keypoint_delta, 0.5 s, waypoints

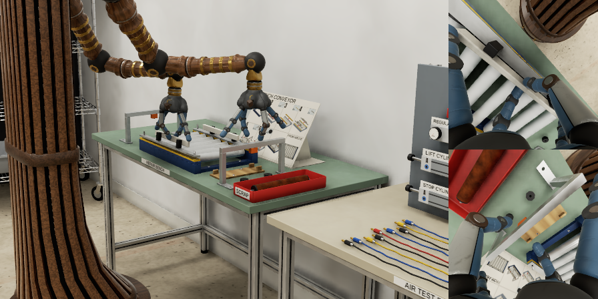R 116 586 2577, 0 100 0, -56 0 83, 67, tips 0 -43 179, 146 0 158, 0 43 179, -146 0 157. L -228 659 2868, -7 100 -6, -83 -9 -55, 5, tips 0 13 178, 141 -1 162, 0 -12 179, -140 -1 162. Base. Camera 1568, 0 24 97, 100 0 0

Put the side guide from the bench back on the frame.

R500500500502500495497500503t500500500i500500500m500500500r499500500 L488503490522502516514498511t500469475i494501505m500540467r506501505 B500500500
